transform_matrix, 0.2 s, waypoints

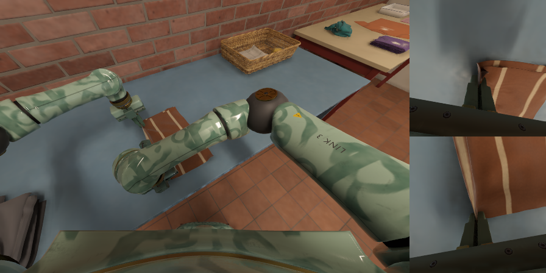R 305 136 24, 20 -1 -98, 53 -84 12, 3. L 549 285 25, -1 -14 -99, 51 -85 12, 3. Base. Head 0 56. Camera 163 1 498, 56 0 -83, 0 -100 0
right matrix: 0.824 0.530 0.200 0.305 0.543 -0.840 -0.011 0.136 0.162 0.118 -0.980 0.024; gripper: 0.003
left matrix: 0.857 0.515 -0.005 0.549 0.509 -0.849 -0.139 0.285 -0.076 0.116 -0.990 0.025; gripper: 0.003
base: 0.000 0.000 0.000
head: 0.001 0.978

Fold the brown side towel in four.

right matrix: 0.825 0.530 0.197 0.304 0.540 -0.842 0.004 0.137 0.168 0.103 -0.980 0.023; gripper: 0.004
left matrix: 0.858 0.514 -0.012 0.548 0.509 -0.851 -0.128 0.287 -0.076 0.103 -0.992 0.023; gripper: 0.000
